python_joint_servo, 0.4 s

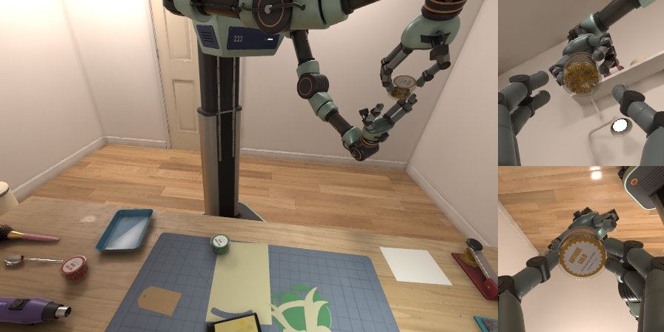R joints 77 -18 32 27 -112 165, 622 48 452, -22 43 -87, -76 -63 -12, 47, tips 0 -32 145, 12 32 146, -12 33 146. L joints 28 -5 38 149 -90 -82, 602 78 395, 32 -46 83, -37 -87 -33, 67, tips 0 43 146, 12 -42 147, -12 -42 147. Torso joints 834. Camera 828 -587 542, -66 55 -51, 62 78 4
right.servo_j([1.344, -0.308, 0.553, 0.467, -1.955, 2.887])
right.gripper.move(0.047)
right.move_thumb(0.000, -0.032, 0.145)
right.move_index(0.012, 0.032, 0.146)
right.move_middle(-0.012, 0.033, 0.146)
left.servo_j([0.494, -0.092, 0.662, 2.608, -1.578, -1.432])
left.gripper.move(0.067)
left.move_thumb(0.000, 0.043, 0.146)
left.move_index(0.012, -0.042, 0.147)
left.move_middle(-0.012, -0.042, 0.147)
torso.move(0.834)

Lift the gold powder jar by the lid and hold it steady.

right.servo_j([1.263, -0.346, 0.627, 0.432, -1.946, 2.910])
right.gripper.move(0.032)
right.move_thumb(0.000, 0.000, 0.133)
right.move_index(0.012, 0.006, 0.139)
right.move_middle(-0.012, 0.006, 0.138)
left.gripper.move(0.068)
